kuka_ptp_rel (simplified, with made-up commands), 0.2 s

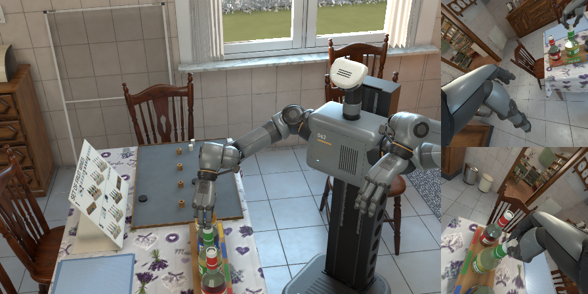R joints 54 40 -23 97 52 -84 15, 682 -144 282, 9 3 -100, 88 46 9, 12, tips 16 31 123, 25 59 125, 6 59 125, -14 43 56. L joints 57 114 -16 123 114 -78 32, 461 298 459, 1 -1 -100, -99 17 -1, 96, tips 17 13 122, 29 -106 123, 6 -107 125, -18 -107 121. Torso joints 587. Base. Camera 1532 725 1321, -62 -58 -53, -66 75 -4

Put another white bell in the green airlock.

R: PTP_REL {A1 -0.10, A2 0.02, A3 0.02, A4 0.06, A5 -0.02, A6 0.06, A7 -0.02}
R: GRIP(0.0)
R: SET_thumb({thumb_x -1.6, thumb_y -5.8, thumb_z 1.5})
R: SET_index({index_x 0.0, index_y 3.9, index_z 1.2})
R: SET_middle({middle_x 0.0, middle_y 2.2, middle_z 0.3})
L: PTP_REL {A1 0.03, A2 0.01, A3 0.04, A4 0.04, A5 0.02, A6 -0.03, A7 0.05}
